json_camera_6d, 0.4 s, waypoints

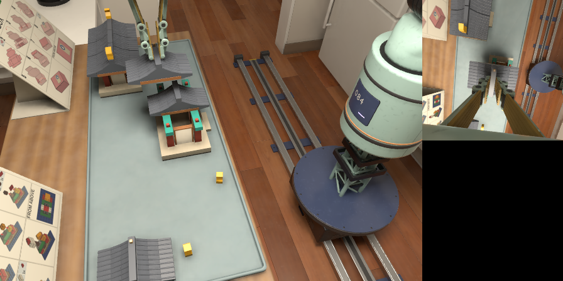R -148 -245 841, 0 66 75, 97 -18 16, 15. Camera 771, 0 -65 -76
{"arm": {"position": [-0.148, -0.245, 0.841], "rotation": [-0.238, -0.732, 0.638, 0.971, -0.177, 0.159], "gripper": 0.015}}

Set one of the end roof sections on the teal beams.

{"arm": {"position": [-0.128, -0.278, 0.895], "rotation": [-0.259, -0.736, 0.626, 0.966, -0.199, 0.166], "gripper": 0.009}}
